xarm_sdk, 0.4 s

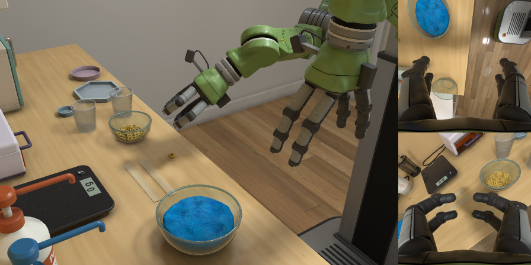R 659 -127 98, 78 -24 -58, -50 -81 -32, 28, tips 18 -22 130, 18 22 130, -18 22 130, -18 -22 130. L 598 244 222, 7 -6 -100, -100 -6 -6, 126, tips 18 74 147, 18 -74 147, -18 -74 147, -18 74 147. Camera 1048 611 562, -46 -72 -52, -84 54 0
right.set_servo_cartesian([659.1, -126.6, 98.4, -151.0, -48.2, -54.1])
right.set_gripper_position(186)
right.move_thumb(18.4, -21.6, 130.3)
right.move_index(18.4, 22.0, 130.3)
right.move_middle(-18.4, 22.0, 130.3)
right.move_ring(-18.4, -22.0, 130.3)
left.set_servo_cartesian([598.0, 244.3, 221.5, -176.4, -3.7, -86.8])
left.set_gripper_position(850)
left.move_thumb(18.4, 74.0, 146.6)
left.move_index(18.4, -74.1, 146.5)
left.move_middle(-18.4, -74.1, 146.5)
left.move_ring(-18.4, 74.1, 146.5)

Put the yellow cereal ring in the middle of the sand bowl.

right.set_servo_cartesian([668.7, -120.7, 54.0, -179.4, -57.1, -17.7])
right.set_gripper_position(184)
right.move_thumb(18.4, -22.0, 129.9)
right.move_index(18.4, 22.5, 130.3)
right.move_middle(-18.4, 22.5, 130.3)
right.move_ring(-18.4, -22.5, 130.3)
left.set_servo_cartesian([597.9, 244.1, 221.5, -176.4, -3.7, -86.8])
